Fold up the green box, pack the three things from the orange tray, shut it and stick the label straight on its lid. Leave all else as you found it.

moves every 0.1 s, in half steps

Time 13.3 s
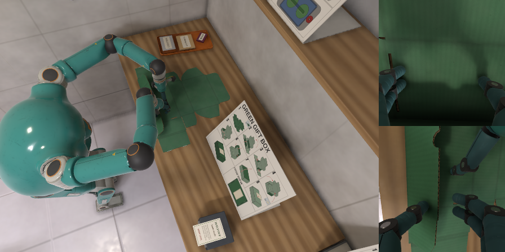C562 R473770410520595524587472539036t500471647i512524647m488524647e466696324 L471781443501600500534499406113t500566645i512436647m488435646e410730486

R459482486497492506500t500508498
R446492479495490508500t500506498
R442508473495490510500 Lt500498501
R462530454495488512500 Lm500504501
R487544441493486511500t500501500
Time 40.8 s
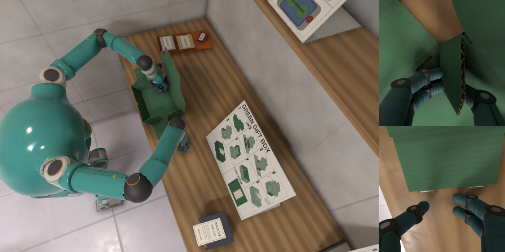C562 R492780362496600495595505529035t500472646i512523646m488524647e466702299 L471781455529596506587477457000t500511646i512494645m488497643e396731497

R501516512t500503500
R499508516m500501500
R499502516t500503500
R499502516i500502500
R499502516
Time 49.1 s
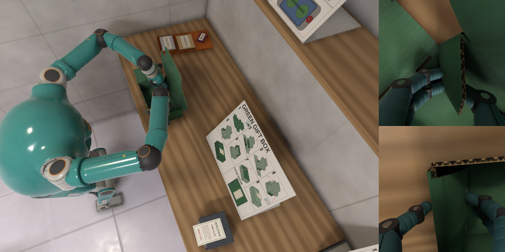C562 R477779407501600508464493593056t500477645i512544646m488556647e470711328 L471781455529596506587476457000t500511646i512494645m488498643e396731497

Rt500504500
Rt500504500
Rt500504500
Rt500504500
Rt500504500
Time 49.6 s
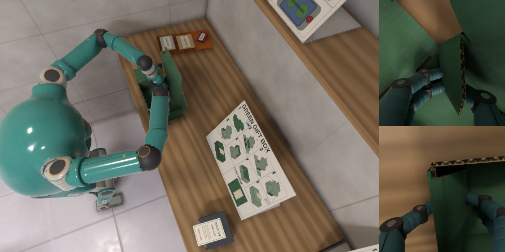C562 R477779407501600508464493593050t500482645i512544646m488556647e470711328 L471781455529596506587476457000t500511646i512494645m488498643e396731497

Rt500499500m500499500
Rt500507497i500493500m500493501
Rt500516493i500484499m500484501
Rt500524488i500477497m500478500
R504498502514500505500i500480497
R502490504529498511500t500524489i500482497m500484498
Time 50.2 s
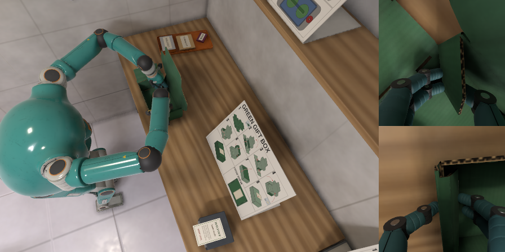C562 R477780406499599511465490593027t500490643i512531645m488537647e471712326 L471781455529596506587476457000t500511646i512494645m488498643e396731497

R502486504537498513500t500525489i500485497m500488498
R501484506539498514500t500525489i500483496m500491498
R501486508527498509500
R501490512514500503500i500483496
Ri500483495
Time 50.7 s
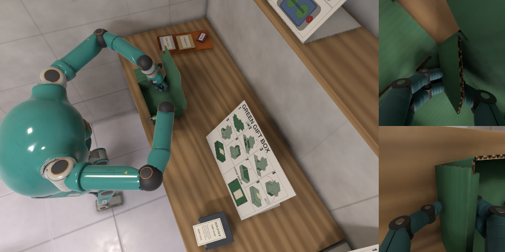C562 R478778404491594533467466588019t500494644i512529646m488530646e472717312 L471780455529596506587477457000t500511646i512494645m488498643e396731497

R500492516502498500500t500521488
R498496518483498492500
R496502522459500484500e495462594
R496500520465500485500t500522488i500486496m500496499e492464584
R499496516485500493500t500523487m500498500
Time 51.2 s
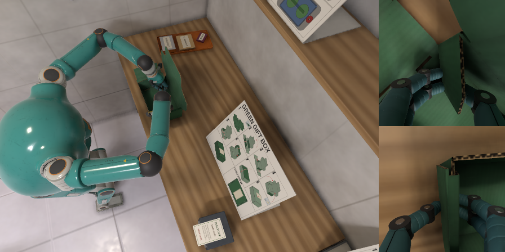C562 R477779405499599512465488593018t500492645i512526645m488528645e471712325 L471781456529596506587477458000t500511646i512494645m488498643e396731497

Rt500525486i500489498
Rt500525485
R501498510502498500500
R501496510518498506500
R501492506537498513500
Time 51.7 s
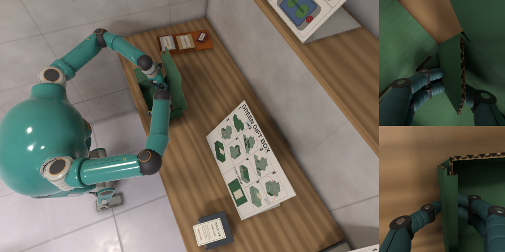C562 R477779405497599515465485593018t500493645i512527645m488528645e471713323 L471781456529596506587477458000t500511646i512494645m488498643e396731497

R502488504551498517500i500487497
R503484506554498519500t500523486m500496499
R503484508541498514500t500521488i500484496
Rt500519489i500484495m500494498
hold
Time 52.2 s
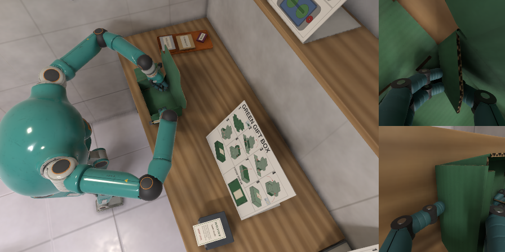C562 R478778404485588546469452582014t500497643i512527646m488529646e472722305 L471780456529596506587476458000t500511646i512494645m488498642e396731497

hold
R501488514t500518490
Rm500496499
hold
R501490514504498498500 L500536496
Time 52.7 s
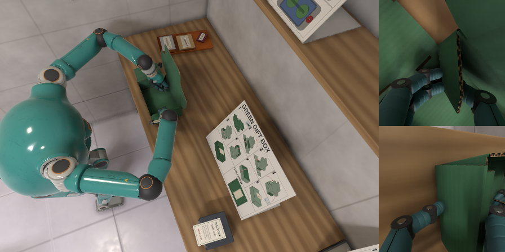C562 R478778404485588546469452582014t500497643i512526646m488528645e472721305 L471780456529596506587476458000t500511646i512494645m488498642e396731497

R496496520471498487500e504462565
R496504524432500474500e499432641 Le509514495
R496500524440500476500t500519488e493444622
hold
R501498512496500498500
